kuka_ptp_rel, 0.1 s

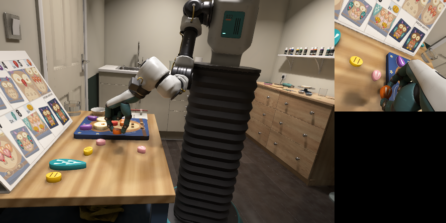R joints 24 1 73 -37 -96 88, 485 -346 52, 0 0 -100, -4 -100 0, 13, tips 15 26 124, 15 65 126, 7 44 68, -10 40 60, -21 40 54. Torso joints 454. Base. Camera 1055 -88 305, -95 -16 -28, -20 98 9

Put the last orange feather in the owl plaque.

PTP_REL {A1 -4.36, A2 0.96, A3 6.22, A4 1.09, A5 -0.09, A6 -2.99}
GRIP(0.0)
SET_middle({middle_x 0.1, middle_y 0.0, middle_z -1.9})
SET_ring({ring_x 0.0, ring_y 1.0, ring_z -1.4})
SET_little({little_x -0.1, little_y 0.6, little_z -1.2})
